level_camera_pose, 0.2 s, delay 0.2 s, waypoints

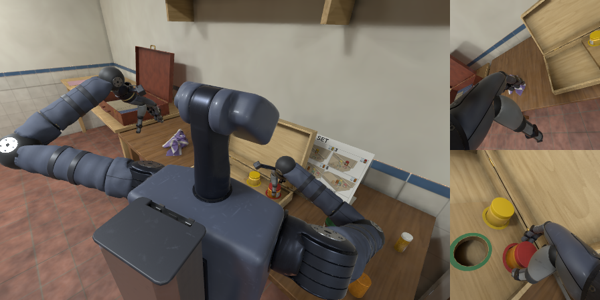R 232 635 736, -1 100 0, 19 0 98, 59, tips 15 10 125, 24 83 126, 6 84 126, -10 41 58, -22 40 52. L -291 354 776, 0 100 0, -48 0 -88, 96, tips 15 12 123, 21 -106 124, 4 -106 125, -13 -107 122, -28 -104 102. Base. Camera 708, 1 51 86, 100 -2 0
R558659434499600500519500598059t500500500i500500500m500500500r500500500l500500500 L427588444500600500452500412096t500500500i500500500m500500500r500500500l500500500 B500500500

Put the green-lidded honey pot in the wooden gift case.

R558651434499600500519500598071t500491500i500510500m500508500r500499507l501499505 B500500501
